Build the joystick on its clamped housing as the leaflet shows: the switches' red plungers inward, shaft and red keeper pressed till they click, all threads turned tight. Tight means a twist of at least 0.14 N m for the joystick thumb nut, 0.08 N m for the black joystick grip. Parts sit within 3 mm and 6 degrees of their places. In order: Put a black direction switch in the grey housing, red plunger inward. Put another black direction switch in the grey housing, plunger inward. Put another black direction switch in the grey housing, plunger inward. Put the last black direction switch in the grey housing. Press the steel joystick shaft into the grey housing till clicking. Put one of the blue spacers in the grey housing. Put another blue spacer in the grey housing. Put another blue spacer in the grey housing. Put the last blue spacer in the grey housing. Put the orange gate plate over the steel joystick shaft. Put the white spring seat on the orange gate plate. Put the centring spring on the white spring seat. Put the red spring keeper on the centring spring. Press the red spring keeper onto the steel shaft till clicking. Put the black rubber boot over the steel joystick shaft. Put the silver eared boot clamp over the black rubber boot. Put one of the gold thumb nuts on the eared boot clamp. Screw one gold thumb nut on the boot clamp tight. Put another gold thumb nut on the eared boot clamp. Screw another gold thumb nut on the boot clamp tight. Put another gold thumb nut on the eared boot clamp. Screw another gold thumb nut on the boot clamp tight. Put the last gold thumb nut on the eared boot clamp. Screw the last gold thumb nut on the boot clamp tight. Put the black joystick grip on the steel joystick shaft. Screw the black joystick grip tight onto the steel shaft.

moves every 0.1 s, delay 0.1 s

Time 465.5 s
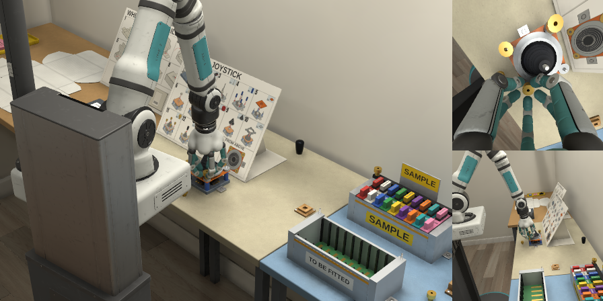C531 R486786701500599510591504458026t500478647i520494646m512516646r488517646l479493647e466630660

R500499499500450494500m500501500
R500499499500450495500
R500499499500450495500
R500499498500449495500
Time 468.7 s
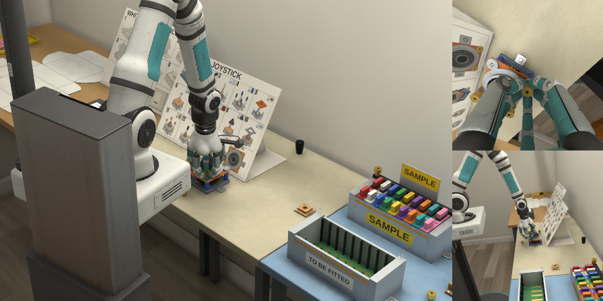C531 R486787701501599511402503479018t500481647i516494647m510513648r491513648l483496648e467631662

R500500499500550506500t500521490i476509485m485481485r512481485l523506485
R500499498500551506500t500521488i474510482m485479483r513479483l525506483
R499499498500551506500i475509483m486478483l524506484
R499499499500551505500r513478482
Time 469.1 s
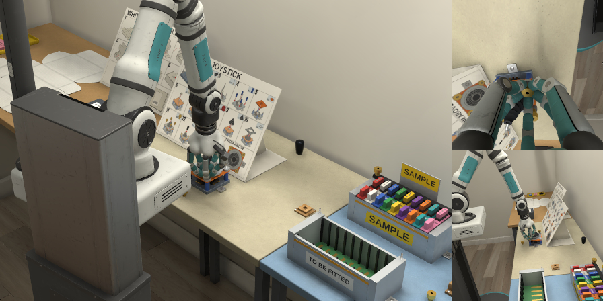C531 R486788701500599510415495552015t500485647i514496646m508514646r492513647l485496646e467631662

R499499499500552505500
R499499499501552506500
R499499499501551506500
R499499499501551506500
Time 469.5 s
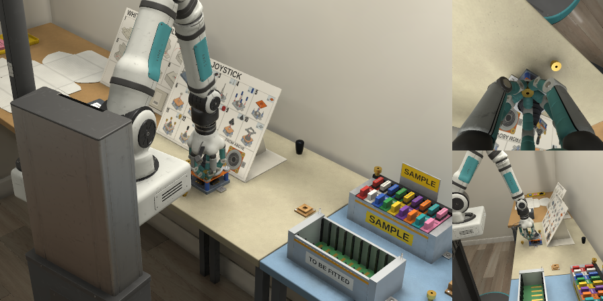C531 R486788701501599510477490597015t500485647i514496647m508514647r492513646l485496646e467631662

R499499499501551506500m487476482r513477482l523505485
R499498499501551506500
R499498499501551506500i476510483m484478482r510475482l523501486
R500498499501551505500t500518489i478514484m482481483r507473482l524497486
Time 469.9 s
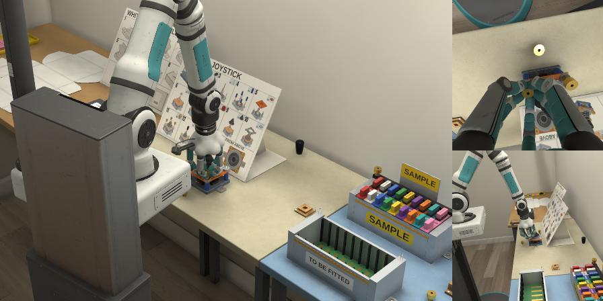C531 R486788701500599510551491585015t500486646i512492646m512510646r496516646l485501645e467631662

R500498499500552505500i479516484r505472482l524495486
R499498499500552506500i479517484m480482483r504472483l524494487
R500498499501551506500i479518483l524493486
R500498499501552505500i480519483m479483482r503471483l525492486
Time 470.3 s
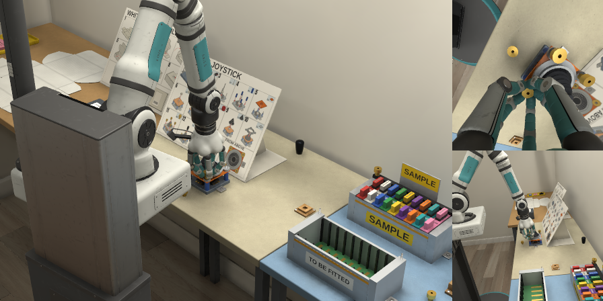C531 R486788702500600510597497525015t500485646i512491647m512510646r496516645l485501645e467631662

R499498499501552505500i480520483r502471483l525491487
R499498499501552506500i480521482m478484483r501470483l525490487
R500498498501552506500
R500498499501552505500t501519489i480524482m476485483r500469483l525487487
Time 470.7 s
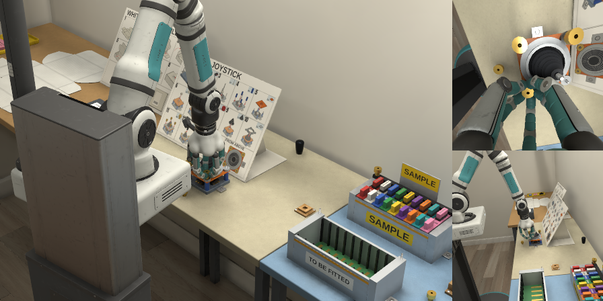C531 R486788701500599510586505450015t500485647i512490647m513509646r497515645l486501645e467631662

R500498499501552505500t501519489i480526481m474487483l524486487
R500498499501545505500t501519489m472488482r504473483l524484487
R501498499500535504500
R501498499500520502500t501519488m471489481l524486486
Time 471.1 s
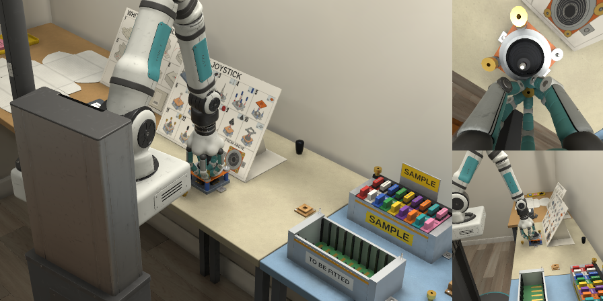C531 R485788701500599510535510407014t500485647i513489647m514508646r492512645l486500645e467631662

R500498499500508501500
Ri485520487m475488483l518516486
R496499496500501500500t501516490i485514487m477489484r510471481l515521487
Ri486513488m478490485l515520487
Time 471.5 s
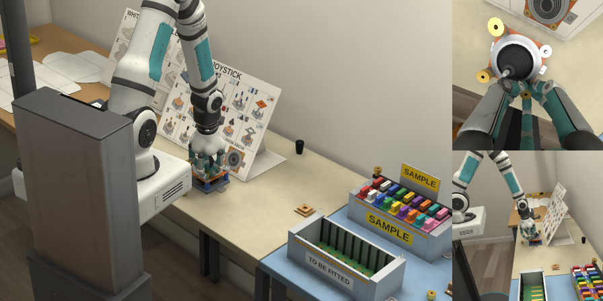C531 R487788702500599510523510403014t500487646i511499645m509509645r487515647l492486644e467631662

Rm477490485l517517486
Rt500512493i487507491m481490488r512477485l515510489
Rt500505497i495504497m493496496r504490495l506505496
Rt500499500i501500500m500500499r499500500l499500500
Rm500501500r499500500
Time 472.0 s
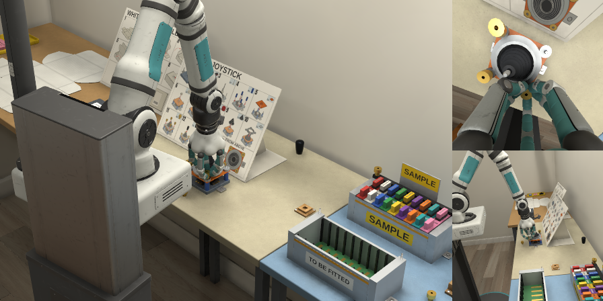C531 R487788702501599511523510403015t500487646i512499646m511509646r488516647l492486644e467631662

Ri500501499m499501499r498500500l499501500
Rt500500499m498501499r498500500l499500500
Rt500499499i500501498m498502499r498502500l499499499
Rt500494499i506499498m500506499r497505500l493501500
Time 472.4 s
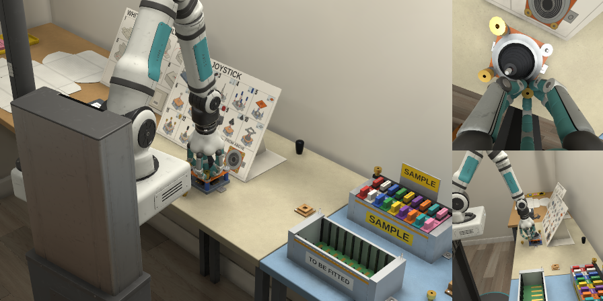C531 R486788702501599511522510403020t500484647i515497647m514511646r486516647l489485645e467631662

Rt500494500i507497499m500508500r498504500l492504501
Ri507496499m500509500r500502500
Ri504497501m500505501r501499500l495505502
Rt500499500i501498501m500501501r502499500l496504501
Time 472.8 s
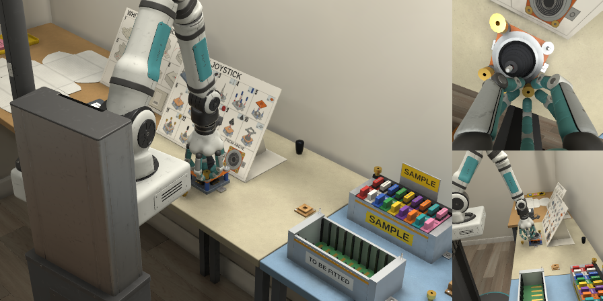C531 R485788701501599510523510403031t500478646i522494645m513519646r485520647l481489646e467631662

Rl498503501
hold
Ri499500500m500499500
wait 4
R500500498
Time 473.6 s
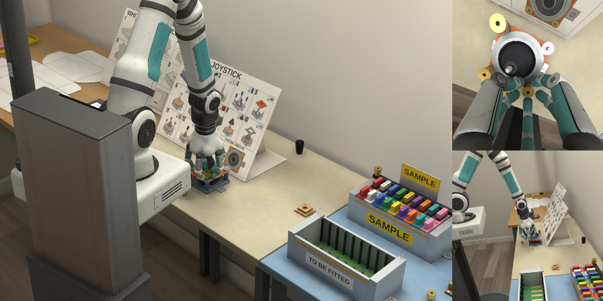C531 R486788702500599510523510403030t500477646i522493646m513519647r486519647l478492647e467631662

hold
hold
hold
R500492499t500497500i503499500m502502500r498502499l497499500
R499484499500498500500t500496500i504499500m502503500r498503499l496499500
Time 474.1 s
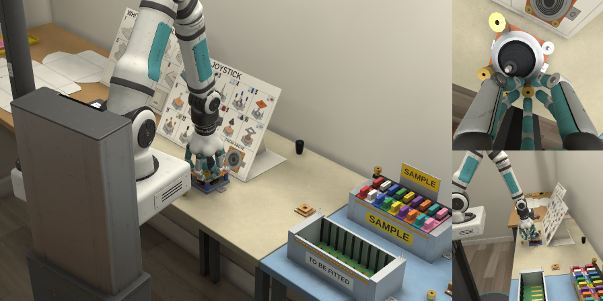C531 R486788701500599510523510403030t500477646i522493646m513519647r486519647l478492647e466630661

R492481498499489499500m502503500
R484483496498479497500
R475495494497467496500
R468511491496461496500
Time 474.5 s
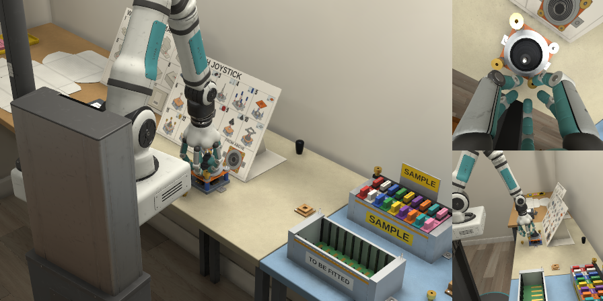C531 R481781701502600509545507411037t500473646i526492646m516522647r484522646l475491647e460626657

R471525492496467497500
R479532495497478498500
R488529497499488499500
R495519498500495500500
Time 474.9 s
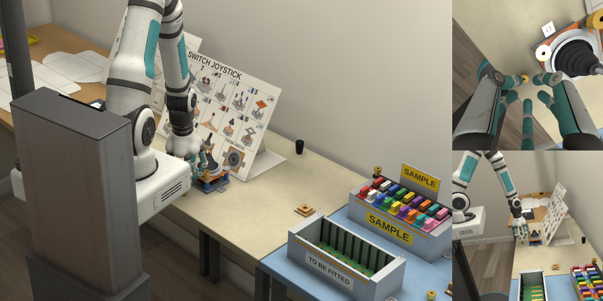C531 R469792698503600504579500438037t500473646i526492646m516522647r484522646l475491647e458633669

R499509498
hold
hold
hold
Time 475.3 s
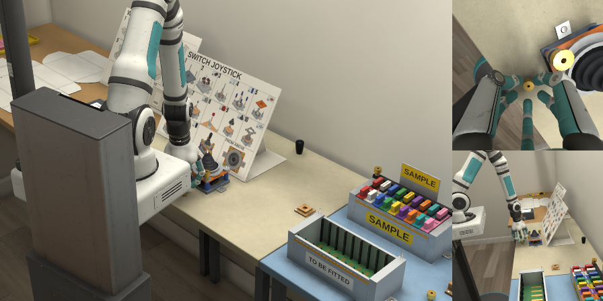C531 R469796698503600504580500440037t500473646i526492646m516522647r484522646l475491647e459635671

R501504500t500503500i497501500m498497500r501498500l503501500
R502509501t500502499i497501499m498497498r501498499l504502498
R501511500t500507497i489503496m493490495r506491496l512504495
R501510500t500501500i499500500m499499500r501499500l501501500
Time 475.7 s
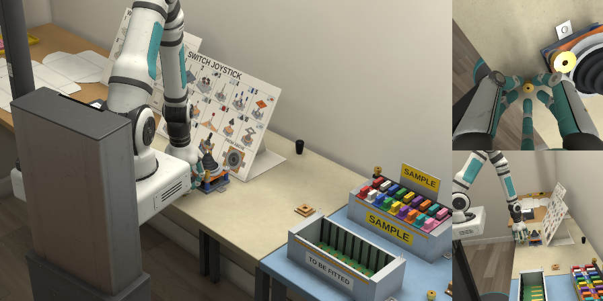C531 R469799698503600504580500440033t500476646i523493646m514519646r485520646l477493646e460637674

R500507500t500501499i498500499m499498499r501498499l502501499
R500502499t500507497i490503495m495492495r505492495l509503495
Rt500514493i481506489m488484489r512484490l519506489
Rt500514493i481506489m488484489r512484489l519506489
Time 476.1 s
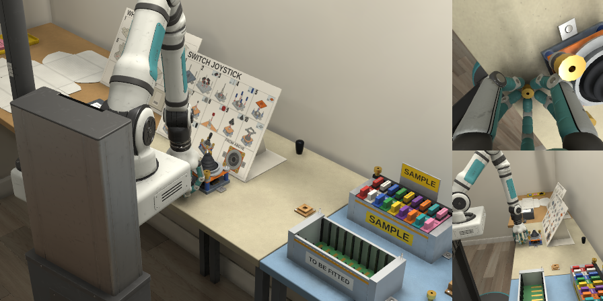C531 R469801699503600504580500440019t500481643i516495643m510513643r489514642l484495643e461639675

Rt500507497i488504493m493490494r507491494l513505493
Rt500502499i494503497m496495497r504495497l508503496
R500498499i495503497m497495497r503496497l507503496
R501492499m497496497
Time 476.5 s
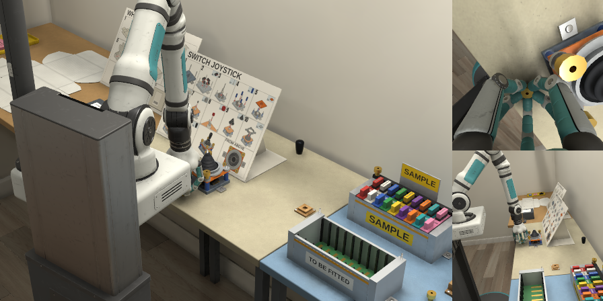C531 R469801699503600504580500440017t500483643i515494643m509512643r490513643l484495643e461639675

R502483500500498500500r503496497
R505469502500492500500t500502499
R508459503499484500500l507502496
R514460504499475500500m496495497
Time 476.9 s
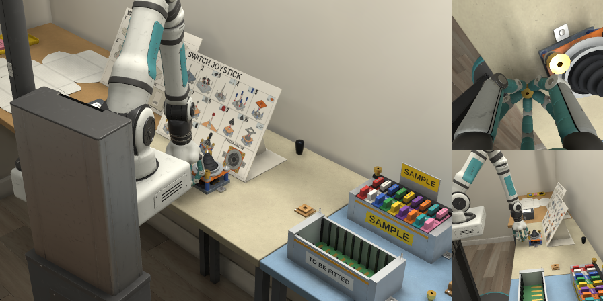C531 R471791700503600504585500447017t500483643i515495643m510513643r490514643l485495643e458630665

R520467504499467500500
R524477504498462500500r502495498
R525487504498460500500i495503497m497495497
R525492505499459500500
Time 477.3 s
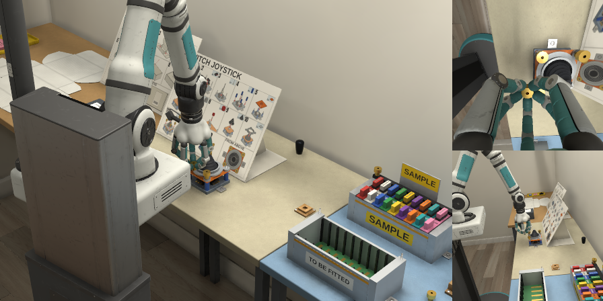C531 R479779702501600503600499495017t500482643i515495643m509513643r489513643l484495643e460626656

R523494505499457500500r503496497
R521495507499455500500
R519496509499453500500
R517496510500453501500l506503496
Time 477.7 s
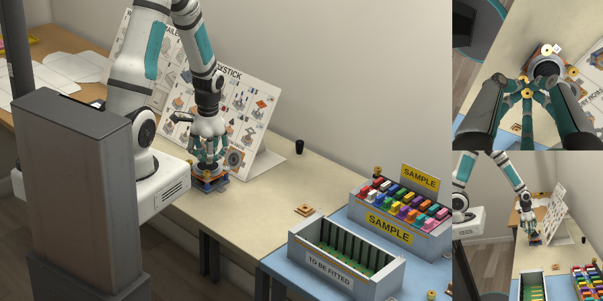C531 R489777705499600501582500558017t500482643i515495643m509513643r490513643l485494643e464628657

R515497511500453501500
R514498512500454500500
R513499512501455501500
R512503511501458501500
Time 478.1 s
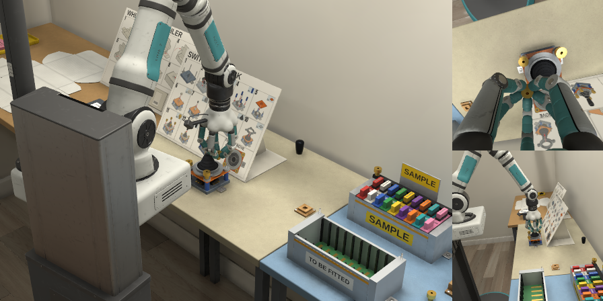C531 R496776710497600500525501597017t500482643i515495643m509513643r490513643l484495643e468630660

R511511510501464501500
R508515508501473501500
R505516504500486501500
R502512501500495500500
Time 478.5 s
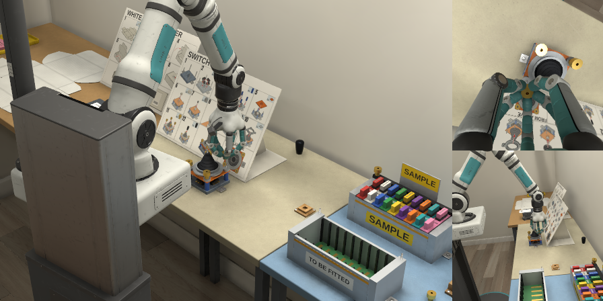C531 R500780714495600499479500598017t500482643i515495643m509513643r490513643l484495643e471635665

R500506499
hold
hold
hold
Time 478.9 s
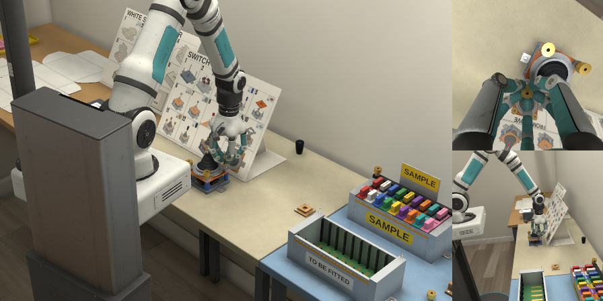C531 R500784715495600498475500597017t500482643i515495643m509513643r490513643l484495643e473637667

R501501500
R501503500
R500504499
R500504498
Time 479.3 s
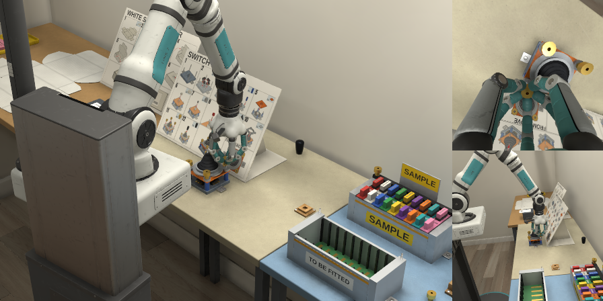C531 R500785715495600498475500597017t500482643i515495643m509513643r490513643l484495643e473638668

R500504498
R500504499
R500503499
R500502499
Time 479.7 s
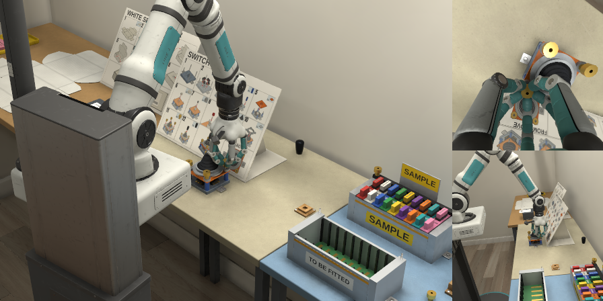C531 R500787715495600498475500597017t500482643i515495643m509513643r490513643l484495643e474639669

hold
Rl506503497
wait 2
R500500499499514501500
R501500499499530502500
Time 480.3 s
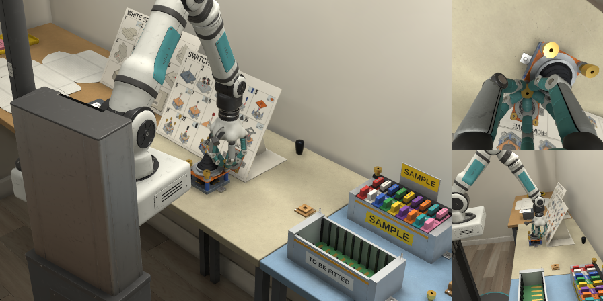C531 R500788715495600498478501597017t500483643i515495643m510513643r490513643l484495643e474639669

R501499498498543502500
R501500498497552502500
R500500498497555502500i496506497m495496497l506501497
R500500500496557502500i498508498m494496497r502496498
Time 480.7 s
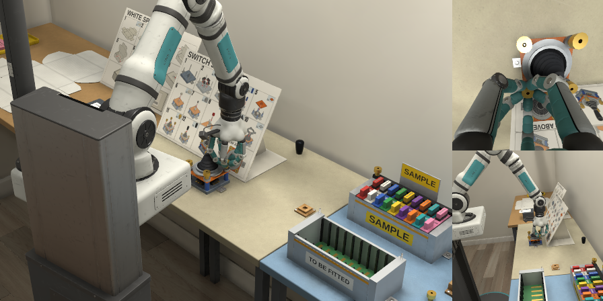C531 R500787715491600500544504590018t500483643i512489643m513512644r491514642l485498643e476640669

R500500500495555501500
R500500500495553500500i496505497r504498498l505501497
R500500499494552500500m496496497
R500500499494551500500l506502497
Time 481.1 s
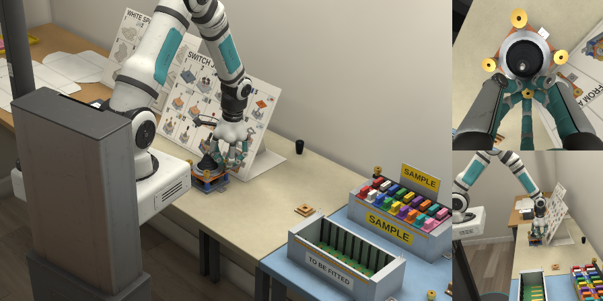C531 R500788715489599501595510528017t500483643i513491643m511513643r489513642l485496643e476640669

R500500499495551500500
R500500501495552499500i496507497m494496497r502497499l505500498
R500500500494552499500t500502499
R501500499494551500500i497506498
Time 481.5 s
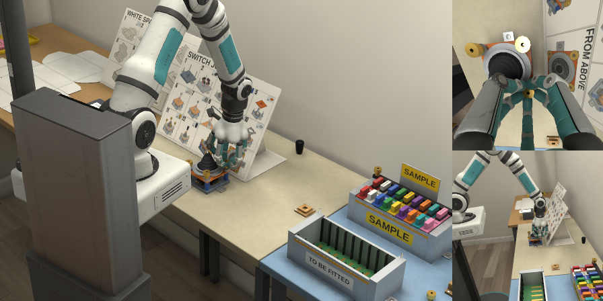C531 R500788715489599501588510453017t500483643i514491643m512512643r490513642l485497643e476640668

R501500499494551500500r504497498l506500497
R501500499495551500500
R500500499495551500500
R500500499494551500500m496496498
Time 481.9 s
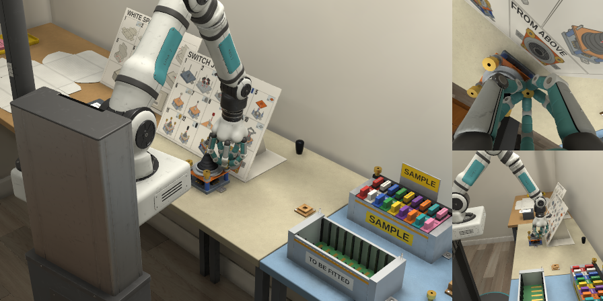C531 R500788715489599501538505408017t500483643i513491642m511512643r489513643l485497643e476640669

R500501499494551500500l507496497
R500500498495545499500l507499496
R501500498496536499500i497504499r504496497
R500500498498521500500
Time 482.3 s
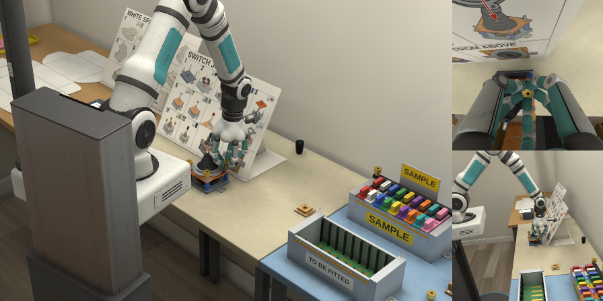C531 R500788715490599500460496408017t500484643i514491642m512512643r490513643l485497643e476640669

hold
R500500498500501500500
Rr505496497
hold
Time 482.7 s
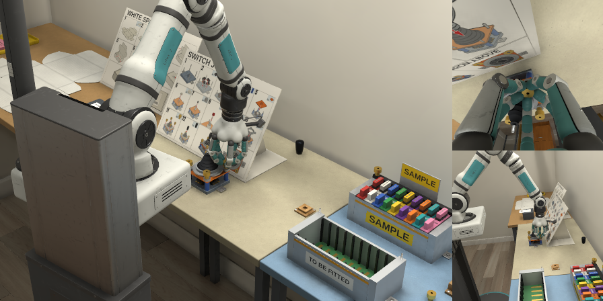C531 R500788715490599501448495414017t500484643i514491643m511512644r490513643l485497643e476640669

Ri498503498m496496497r504497497l506500497
R501499498500497500500t500501500i499501500m498499499r502499499l502500499
R501497498500494500500t500499500i500500501m500501500r499500500l499500500
R501495498502484500500i501500500r500501500
R501494498503473500500t500499500m501501500r500501500
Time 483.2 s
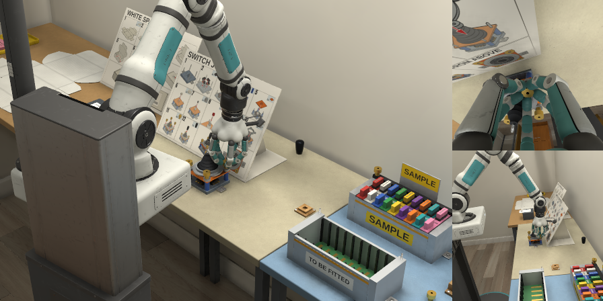C531 R500787715490599500455495411019t500483643i514490644m512513644r488513643l483497643e476639668

R501496498504462500500t500499500i501500500l499500500
R500498499505454500500t500498500i502499500m502502500r499502500l498499500
R500499499505450500500t500496501i506500501m503504501r498504501l495498501
R500499499505449500500t500494502i508501502m503506502r497505502l494497502
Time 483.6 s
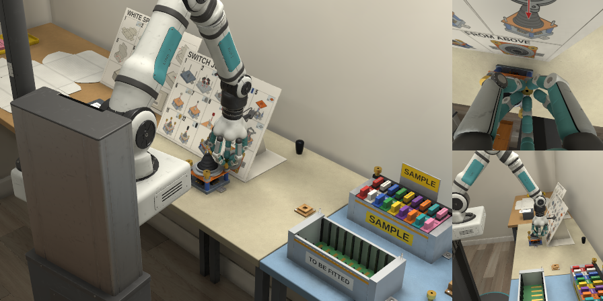C531 R500786715490599500514502401022t500481643i515490643m513514644r488515643l482496643e475639668

R500500499506449500500t500494503i508501503r497505503l494497503
R500500499506448500500t500496502m501504502
R500499498505448500500r498503501l497498501
R500499499505449500500t500498501i502500501l498499501
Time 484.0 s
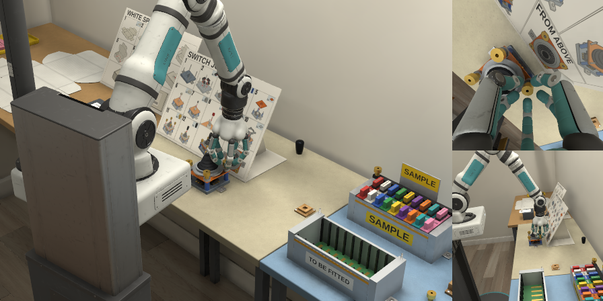C531 R500786715490599500580509440034t500475646i523491646m515520646r485520646l476493646e475639668

R500499499506449500500l499499501
R500499499506449500500m501501500
R501499498505449500500
R500500498505448500500r500500501
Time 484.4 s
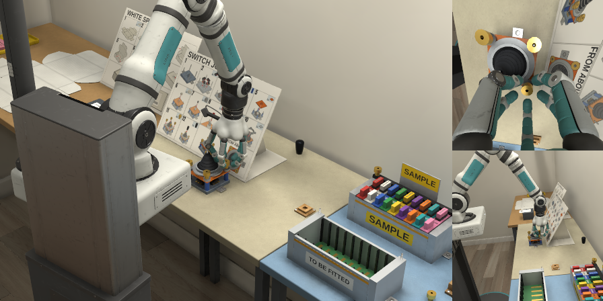C531 R500786715489599500598510514037t500474647i525491646m516521646r484521646l475492647e475639668

R500499499506448500500
R500499499506449500500
R500499499506449499500
R500499499506449499500
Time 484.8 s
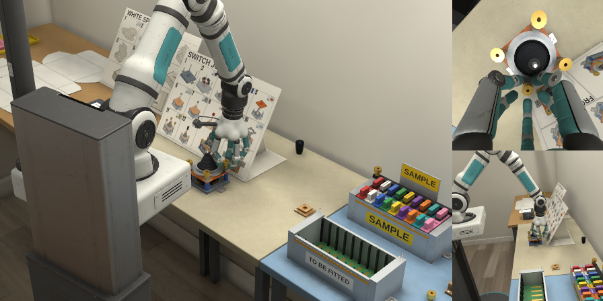C531 R500786715489599501559506580037t500473647i525492646m516522646r484522647l475492647e475639668

R500500497505448500500i500497500
R499501496505448500500i502495501
R499500497505448499500i503494502
R500499499505448499500i501498501
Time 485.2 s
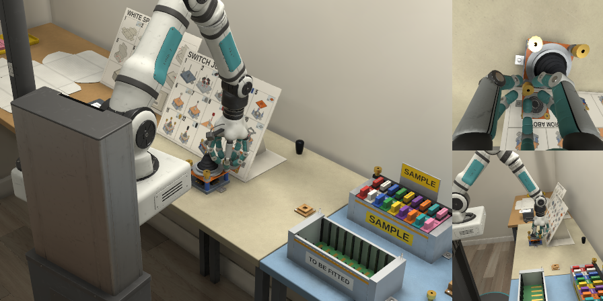C531 R500786715489599501486498599037t500473647i525493646m516522646r484521647l475492647e475639668

R500499499505449500500i500499500
R500499499506449500500
R500499498506449500500
R498502496504455500500i500501500m504499501
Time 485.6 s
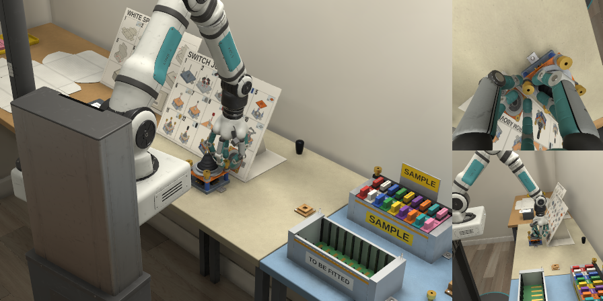C531 R501786716489599501420491560036t500473647i525491647m510523645r484521647l475492647e476639667

R497505497503464500500m506501502
R499504499503477499500m505501502
Rm502500501
hold
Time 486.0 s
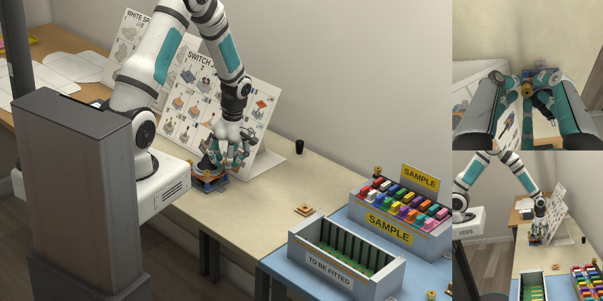C531 R500787715490599500402490518038t500473647i526492647m517522647r484521647l475492647e476639668

R500499499
Rt500501500i499500500m498499499r501499500l501500500
Rt500505500i496501500m496496499r503496500l504501500
R500500498500502500500t500506500i495501500m496495500r504495500l505502500
R500499498499505500500t500506500i495502500m497496500r504495500l505502500
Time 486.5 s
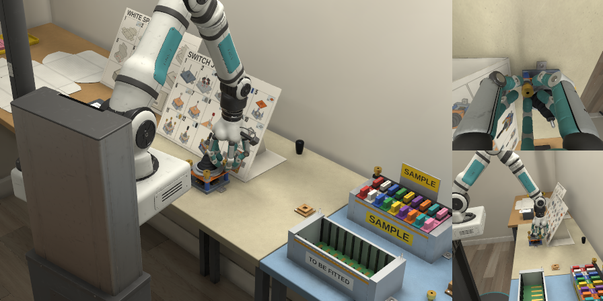C531 R500787715490599501402490519030t500477647i523492647m514519647r486519647l477493647e476639668

R500499499499509500500t500506500i495502500m497496500r504495500l506502500
R500499499499517500500t500506500i495502500m496495500r504495500l506502500
R500499499498526501500t500506500i495502500r504495500l506502500
R500499499496536501500t500500499i495502499m496495499l506502499
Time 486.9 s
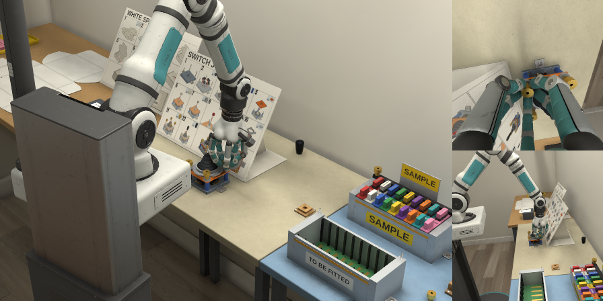C531 R500787715490599501411490544019t500483648i518494647m510514647r490515648l483495647e476639668

R500500498495545500500i499500499m496495499r500498498l501500499
R500500498495549500500t500506497i495501497m497496497r503493496l505501497
R500499498495551500500t500510496i490503495m494492494r507489493l511502494
R500499498495551501500t500513495i486505492m491489491r510485491l516504491
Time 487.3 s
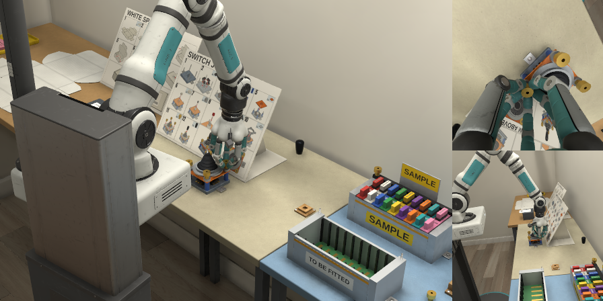C531 R500787715490599501462496592016t500484647i516494646m510513647r491514647l484496647e476639668

R500499499495551501500i486505492m491488491l516504491
R500499498494551501500m491489492
R500499498494551500500
R500499498495551500500i487506492l516502492
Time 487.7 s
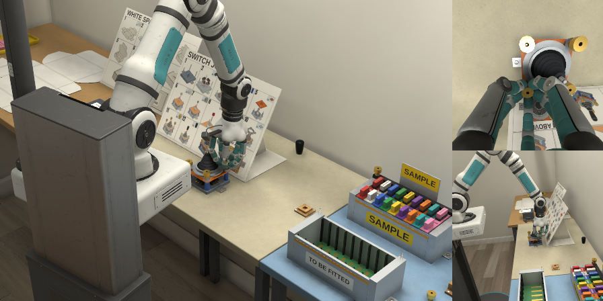C531 R500787715490599500538504593015t500484647i515493646m510512646r492514647l485497646e476640668

R500499499495551500500
R500499499495551501500
R500499498495551501500
R500499498494551501500t500512493i487507492m490491493
